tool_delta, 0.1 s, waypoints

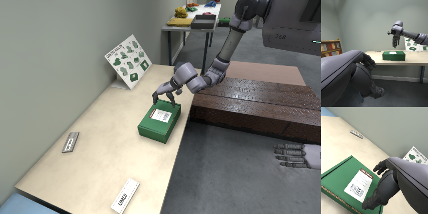R -21 559 617, -2 100 1, -94 -2 35, 87, tips 15 -4 124, 25 98 125, 5 98 125, -15 99 122, -38 96 106. L 440 570 327, -40 75 53, 91 38 15, 64, tips 15 -7 125, 24 -86 126, 5 -86 126, -14 -87 122, -36 -87 109. Base. Camera 714, -5 68 73, 100 7 0

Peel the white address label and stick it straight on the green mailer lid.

R465463467500499500499t500501500i500500500m500499500r500500500l501499500 L500501500500501500501t500499500i500500500m500500500r500500500l500501500
